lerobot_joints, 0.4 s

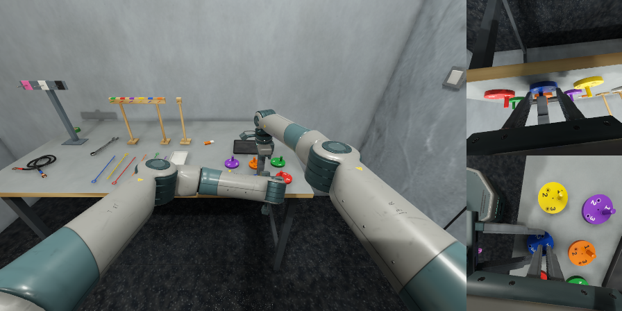R joints 87 -2 -91 25 -90 87 -70, 812 -63 38, -1 0 -100, 99 12 -1, 11. L joints 78 3 -102 82 21 -82 102, 790 -58 28, 84 11 -53, -13 99 0, 62. Torso joints 631. Camera 144 7 576, 83 6 -56, 8 -100 0
{"right_j1.pos": 86.5, "right_j2.pos": -2.4, "right_j3.pos": -91.0, "right_j4.pos": 24.9, "right_j5.pos": -90.5, "right_j6.pos": 86.6, "right_j7.pos": -69.9, "right_grip.pos": 8, "left_j1.pos": 78.5, "left_j2.pos": 3.3, "left_j3.pos": -102.1, "left_j4.pos": 82.4, "left_j5.pos": 20.7, "left_j6.pos": -81.7, "left_j7.pos": 101.6, "left_grip.pos": 48, "t1.pos": 631.1}

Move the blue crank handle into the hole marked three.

{"right_j1.pos": 87.7, "right_j2.pos": -2.2, "right_j3.pos": -90.8, "right_j4.pos": 25.2, "right_j5.pos": -90.2, "right_j6.pos": 87.7, "right_j7.pos": -69.7, "right_grip.pos": 0, "left_j1.pos": 78.1, "left_j2.pos": 3.4, "left_j3.pos": -102.0, "left_j4.pos": 82.0, "left_j5.pos": 21.5, "left_j6.pos": -81.0, "left_j7.pos": 101.4, "left_grip.pos": 48, "t1.pos": 630.8}
